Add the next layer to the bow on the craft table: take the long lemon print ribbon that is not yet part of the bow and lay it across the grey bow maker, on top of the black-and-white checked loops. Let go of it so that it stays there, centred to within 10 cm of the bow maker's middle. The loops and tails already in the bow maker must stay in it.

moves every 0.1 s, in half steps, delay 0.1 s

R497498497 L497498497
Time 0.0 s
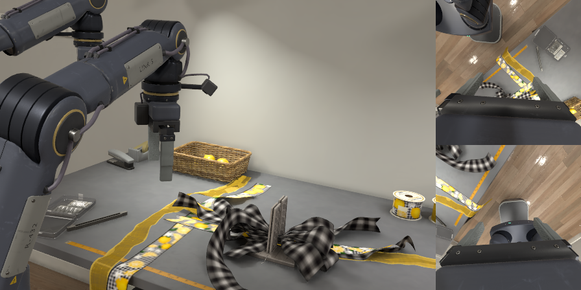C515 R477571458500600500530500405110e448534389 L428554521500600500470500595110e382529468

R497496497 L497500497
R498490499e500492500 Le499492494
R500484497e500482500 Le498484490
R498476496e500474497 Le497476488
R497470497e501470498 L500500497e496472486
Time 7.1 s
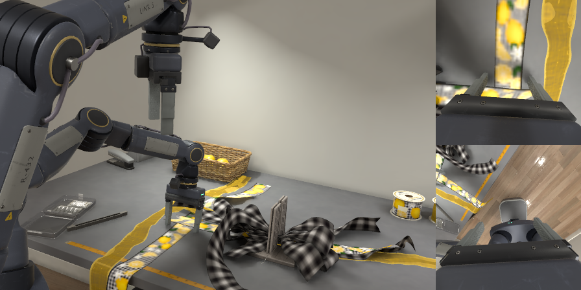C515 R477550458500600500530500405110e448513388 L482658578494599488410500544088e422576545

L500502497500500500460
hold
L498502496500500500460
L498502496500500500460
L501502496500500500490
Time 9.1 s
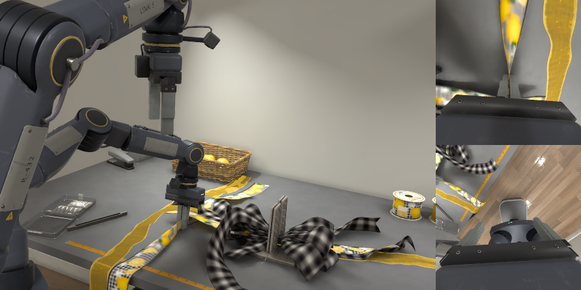C515 R477550458500600500530500405110e447513388 L482658578494599488410500543002e422576546

L481468469500500500500
L474444459504500498500
L471434453504500498500
L469426449504500498500
L468426451504500498500e451430481
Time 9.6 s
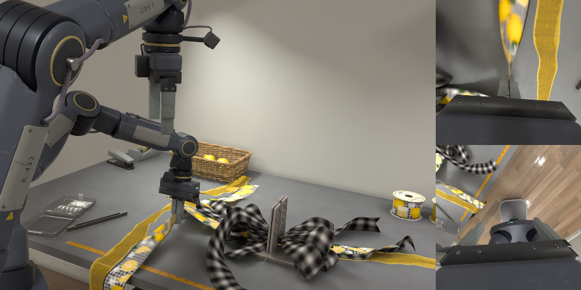C515 R477550458500600500530500405110e447513388 L477649570495599490410500543002e413563545

L468422454505500497500e449432477
L467416455505500497500
L464408456507500498500
L464408456507500498500
L465406457508500496500
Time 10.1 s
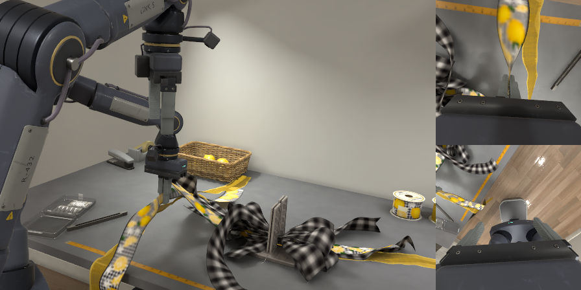C515 R477550458500600500530500405110e447513388 L469628559498600496410500543002e400543537

L466406460508500496500e455436441
L467402461508500496500e456438437
L468402464508500496500
L468402467507500495500
L468402467505500497500
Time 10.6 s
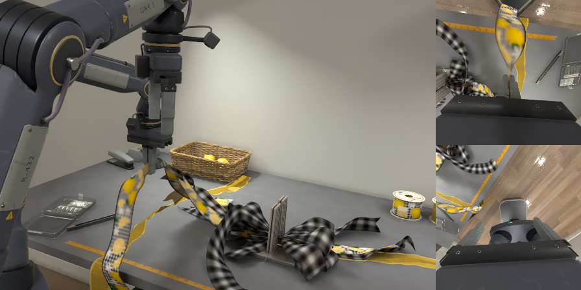C515 R477550458500600500530500405110e447513388 L460602548502600504410500543002e388524518

L467402471507500498500
L468398472507498498500
L469400475507494498500
L470400476505490497500
L471398479504488498500
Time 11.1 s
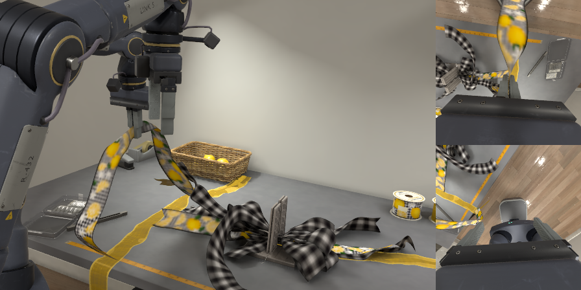C515 R477550458500600500530500405110e448513388 L452576541505599511409500542002e383511492

L471396479506484499500e501490442
L471400482506482499500e504494454
L474406484504482498500e503496471
L479428488503486500500
L486450492503490500500
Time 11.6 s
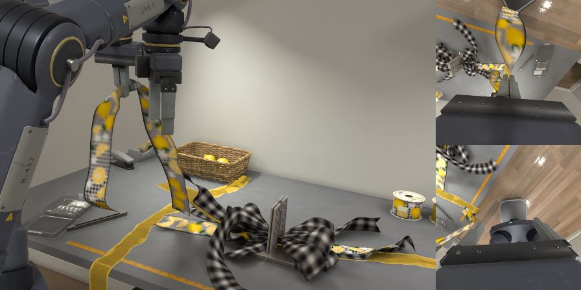C515 R477550458500600500530500405110e448513389 L445549536505599516404500528002e383508478

L493476497
hold
L497498497
hold
hold
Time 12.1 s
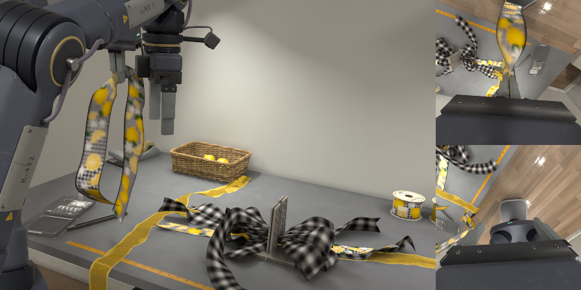C515 R477550458500600500530500405110e448513389 L443543536504598517403500524002e383508477

hold
L497498497500498500500
hold
hold
hold
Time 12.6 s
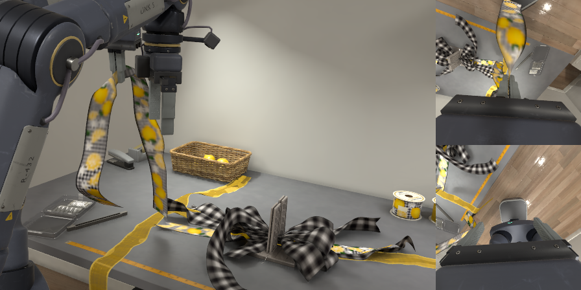C515 R477550458500600500530500405110e448513389 L443543535504598517403500523002e383508478

hold
hold
hold
hold
hold
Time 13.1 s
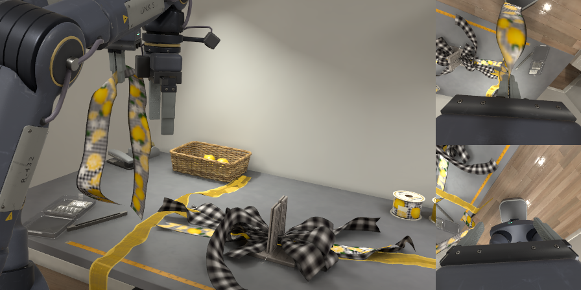C515 R477550458500600500530500405110e448513389 L443543535504598517403500523002e383508478

hold
hold
hold
hold
hold
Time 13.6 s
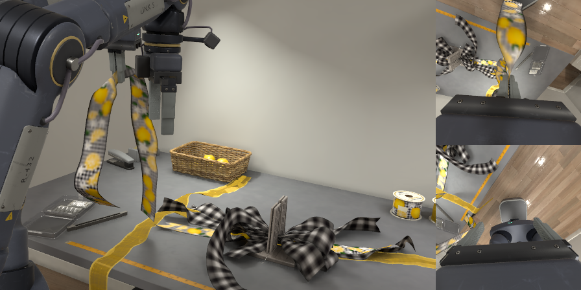C515 R477550458500600500530500405110e448513389 L443543535504598517403500523002e383508478

hold
hold
hold
hold
hold
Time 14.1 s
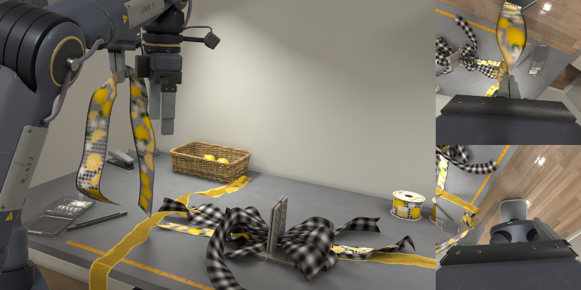C515 R477550458500600500530500405110e448513389 L443543535504598517403500523002e383508478

hold
hold
hold
hold
hold
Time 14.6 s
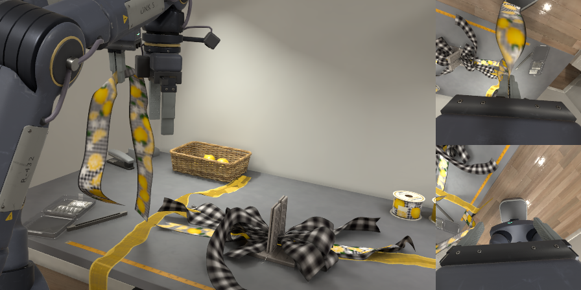C515 R477550458500600500530500405110e448513389 L443543535504598517403500523002e383508478

L503500497500494500500
L507500495497486500500
L512500494496476499500
L517502495494470498500
L519502495493468499500
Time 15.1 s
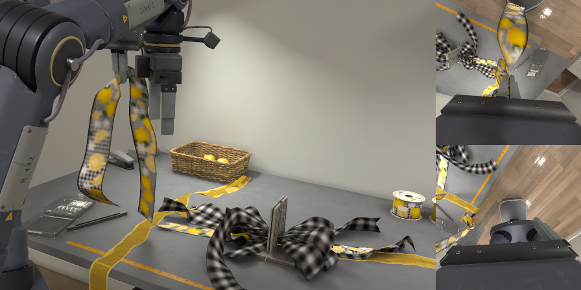C515 R477550458500600500530500405110e448513388 L445543535502599515401500513002e384509481

L521502496491466498500
L522502498490466497500
L524502499490466497500
L528502500491466495500
L532502498491466495500
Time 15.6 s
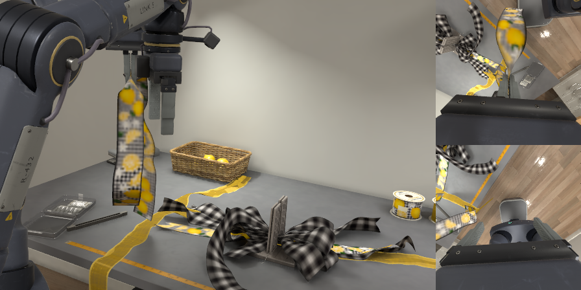C515 R477550458500600500530500405110e448513388 L451544535500600508402502483002e384515503

L532502498489468494500
L533504501487468494500
L535502505488466493500
L536502506489466491500
L537502504489468491500
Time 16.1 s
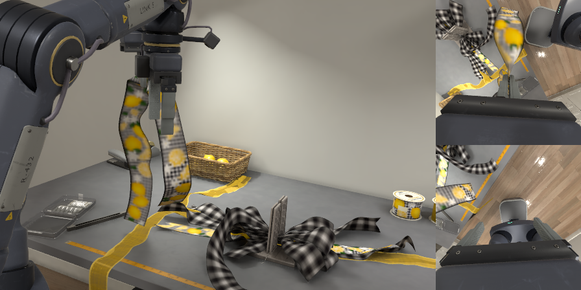C515 R477550458500600500530500405110e447513388 L460545536505600498412503453002e391522516

L537500504490468490500
L538500507489468488500
L535500510490470487500
L537500512488468486500
L538500510488470486500
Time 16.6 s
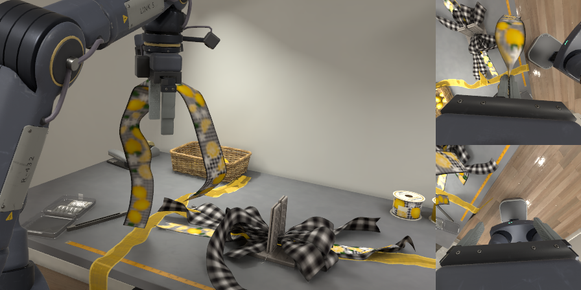C515 R477550458500600500530500405110e447513388 L471546539516598490430504429002e397525520

L541500513490470484500e510514516
L543498514491470482500
L547498518492470481500
L555500518492472478500
L566502520490476477500
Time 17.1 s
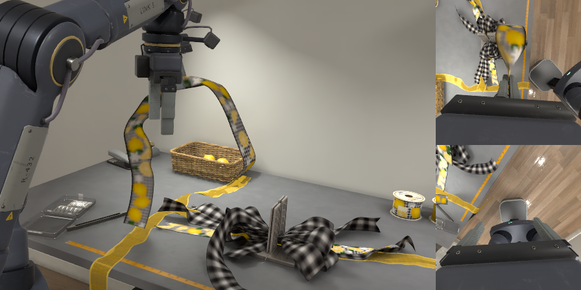C515 R477550458500600500530500405110e447513388 L483546544533594488453505412002e400528523

L578502521490480474500
L593504518490486471500e537532524
L605508510491490470500e546538526
L608512500494494472500e553536520
L612514492494496475500e560538512
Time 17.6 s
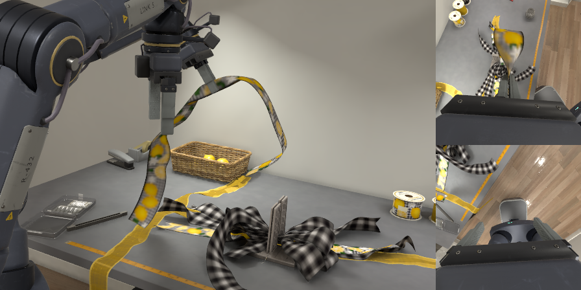C515 R477550458500600500530500405110e447513388 L505548549556582486470505405002e408535528

L608518487494498475500
L605524487495498478500
L595536494497498482500
L585548496498498486500
L562564503
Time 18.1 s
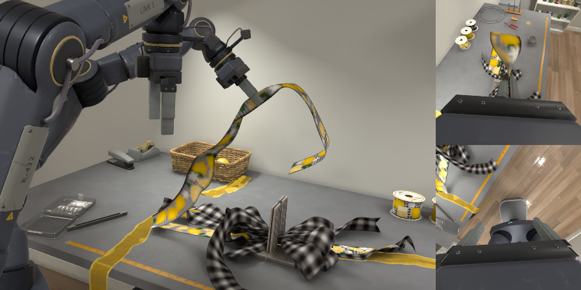C515 R477550458500600500530500405110e447513388 L534555548571568484473505404002e425545530

L538576507502500501500
L521584509502502507500e524542512
L515586507502502507500e516542515
L508590506502502507500e510538516
L502588507504502508500e507536513
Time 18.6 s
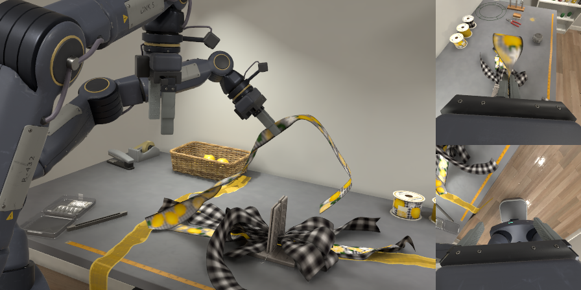C515 R477550458500600500530500405110e447513388 L545576550571569484473505404002e432555533

L499578504504502508500
L497574503502502507500
L496570505502502507500
L495566506502502507500
L495568506504502508500
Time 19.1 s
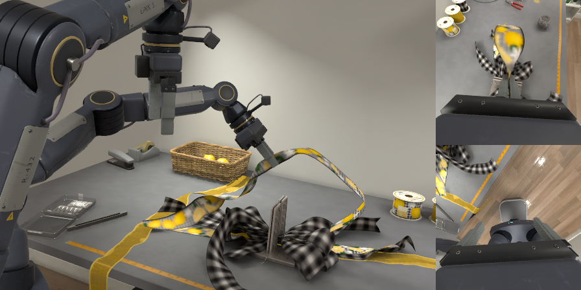C515 R477550458500600500530500405110e447513388 L545598552565574484470505405002e433563536

L493566505504502508500
L493554505502500507500
L495540503501500506500
L496522502
hold
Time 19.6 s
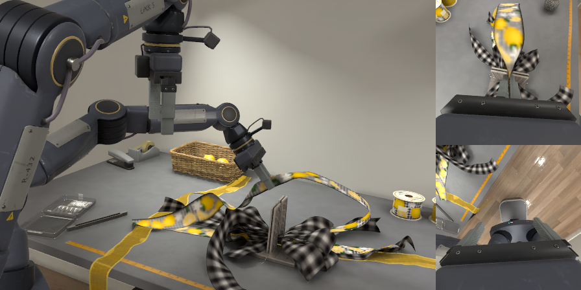C515 R477550458500600500530500405110e447513388 L544614555560578485469505405002e435569537

hold
hold
hold
hold
hold
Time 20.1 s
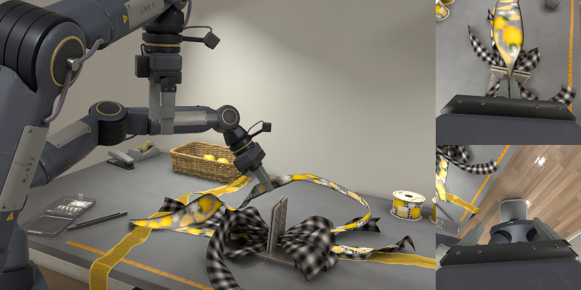C515 R477550458500600500530500405110e447513388 L544615555560579485469505405002e435569537

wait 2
L499512494
L498526493e502518507
L499534494e499524507
L498532496
L498532496
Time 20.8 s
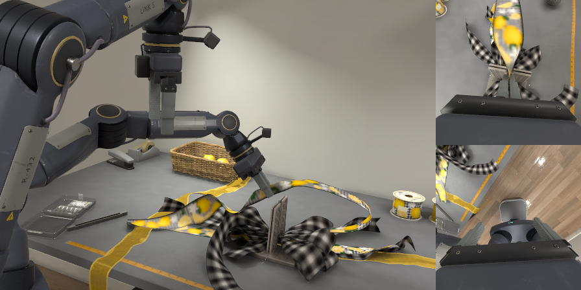C515 R477550458500600500530500405110e447513388 L544620554560579484469505405002e435572538

L497532497
L498530499
L498530499
L498530496
L498532496
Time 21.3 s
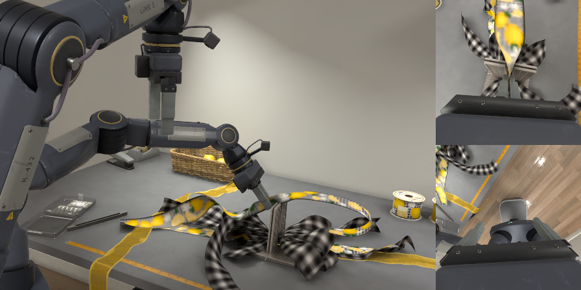C515 R477550458500600500530500405110e447513388 L544629554560579484469505405002e435576539

L497530497
L496530499
L493530499
L494526501
L496514499
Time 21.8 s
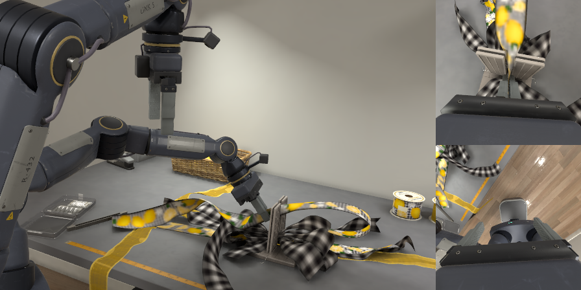C515 R477550458500600500530500405110e447513388 L544638554560579484469505405002e434580540

L497504497
hold
hold
hold
hold
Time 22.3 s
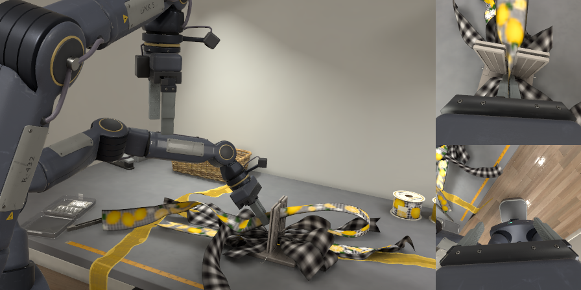C515 R477550458500600500530500405110e447513388 L543640555560579485469505405002e434581540

hold
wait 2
L498498499500500500540
L498498499500500500540
L498498496500500500540
L498498496501500498540
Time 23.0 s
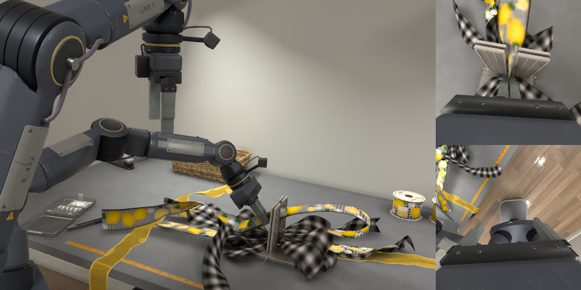C515 R477550458500600500530500405110e447513388 L543640555560579484469505405002e434581540

L497498497501500498540
L498496499500500500528
hold
hold
L498496496
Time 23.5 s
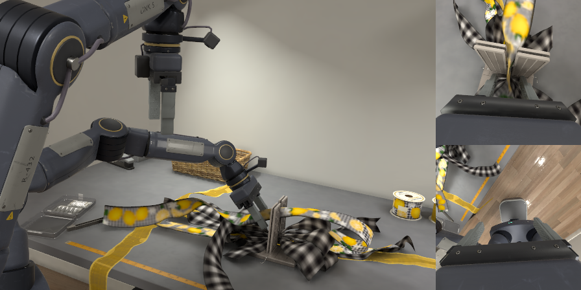C515 R477550458500600500530500405110e447513388 L543640555560579485469505405050e434581541

L490482500
L481462505e482488509
L475446508e475476508
L471444507e477468507
L468438502e469460506
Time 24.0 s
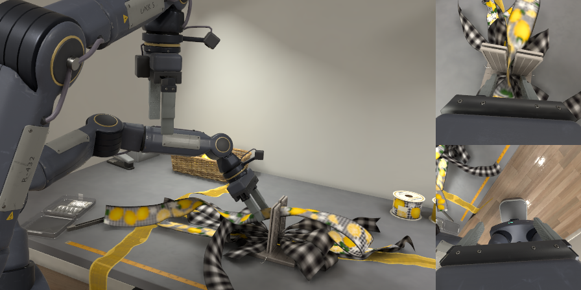C515 R477550458500600500530500405110e447513388 L540633556560579485469505405050e430577542

L464436497e465458505
L458426492e458452505
L451420491e452448502
L445418489e447444499
L440416485e443444495
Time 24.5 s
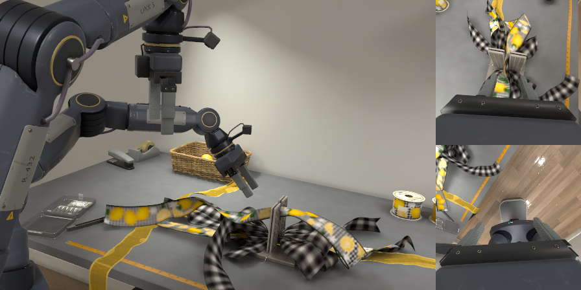C515 R477550458500600500530500405110e447513388 L530615556560579485469505405050e419564543

L440422482e442448492
L443430482e448452489
L453444485e458462489
L464460487e469474491
L481480492e485488496
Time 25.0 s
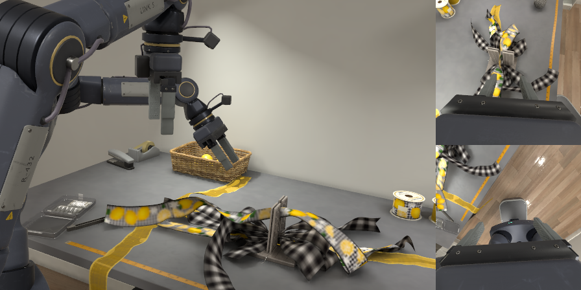C515 R477550458500600500530500405110e447513388 L515596552560579485469505405050e404550541

Le497500500
L498498496
hold
L500498497502500501523
L506516502
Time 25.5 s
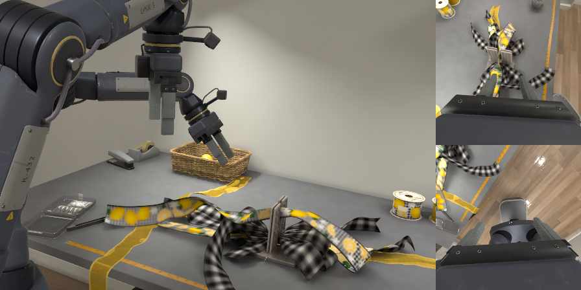C515 R477550458500600500530500405110e447513388 L513594551560579484469505405050e402549540

L517536508502500501500
L524556514502500504500
L530570517502500507500
L532574518502500507500e547548512
L532574518503500505500e548552510
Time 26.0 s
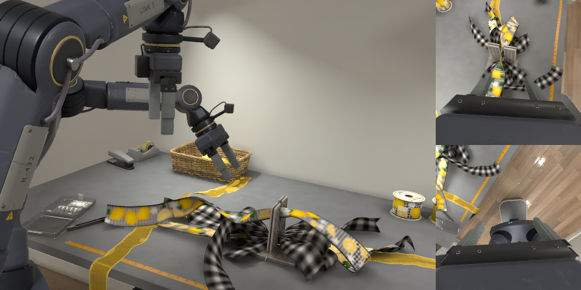C515 R477550458500600500530500405110e447513388 L518606555557581485469505405073e409554542

L532574518503500505500e549550506
L530570517503500505500e550548502
L524558514503500505500e541544500
L517544511
L509522505
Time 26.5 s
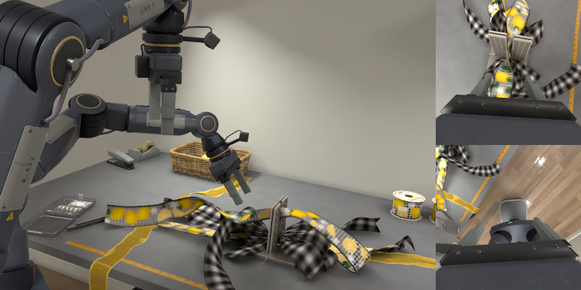C515 R477550458500600500530500405110e447513388 L526625560552584487468505405073e421568544

L503506500
hold
L497498497502500501500
hold
L500498497
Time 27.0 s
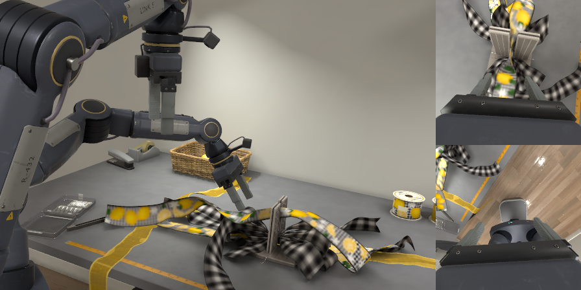C515 R477550458500600500530500405110e447513388 L528628561551585488468506406073e423570543

L505502497502500504500
L509508495504500511500
L511518493507500516500
L509526495508500519500
L508528496507500516500
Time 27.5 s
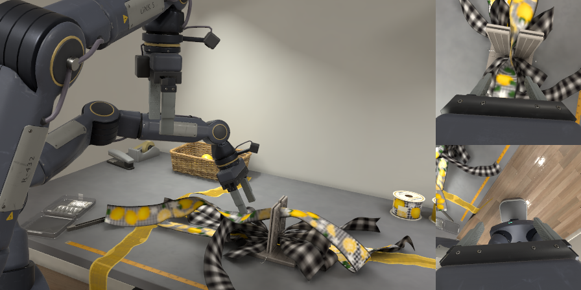C515 R477550458500600500530500405110e447513388 L530632560544589491467506406073e429570541

L505530497507498513500
L501530498506498512500
L500530497504500511500
L500518497
hold
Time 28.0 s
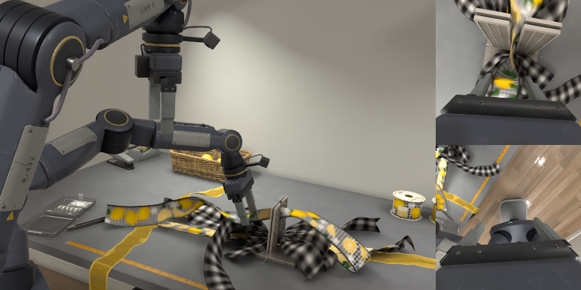C515 R477550458500600500530500405110e447513388 L531640560533594495467506406073e438574536

hold
L498498499500500500460
L500498497500500500460
L498498496500500500460
hold
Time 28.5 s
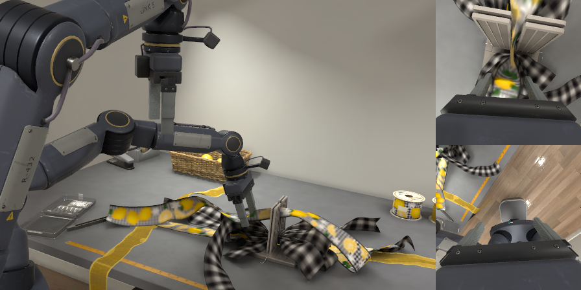C515 R477550458500600500530500405110e447513388 L531641560533594495467506406073e439575536

hold
L500498497500500500490
L500498497500500500490
L500496497500500500490
L497496497500500500490
